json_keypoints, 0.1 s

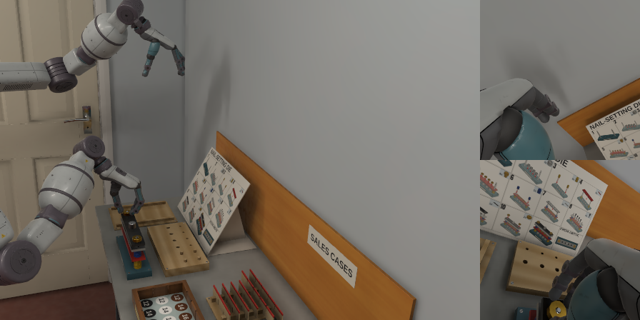R 591 -92 145, 1 0 -100, 89 -46 1, 22, tips 20 34 153, 35 75 155, 7 77 155. L 800 132 587, 0 0 -100, -100 0 0, 119, tips 22 14 152, 30 -130 154, 6 -130 154. Base. Camera 236 -1608 888, 44 83 -34, 89 -45 5
{"right": {"points": [589.7, -91.7, 265.2, 572.2, -82.3, 145.0, 609.4, -101.8, 145.4], "thumb": [20.4, 33.7, 153.3], "index": [35.2, 75.4, 154.5], "middle": [6.9, 76.7, 154.7]}, "left": {"points": [800.0, 131.9, 707.3, 730.6, 131.8, 587.2, 869.6, 131.5, 587.4], "thumb": [21.6, 13.6, 151.9], "index": [29.9, -129.6, 153.6], "middle": [5.8, -130.1, 154.5]}, "base": [0.0, 0.0, 0.000]}

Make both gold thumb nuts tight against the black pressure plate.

{"right": {"points": [589.5, -91.9, 264.2, 566.2, -88.4, 144.2, 613.4, -96.8, 144.3], "thumb": [20.3, 29.7, 153.3], "index": [35.2, 80.4, 154.5], "middle": [6.9, 81.7, 154.7]}, "left": {"points": [800.1, 131.4, 707.1, 730.8, 131.4, 587.0, 869.8, 131.1, 587.2]}, "base": [0.0, 0.2, 0.001]}
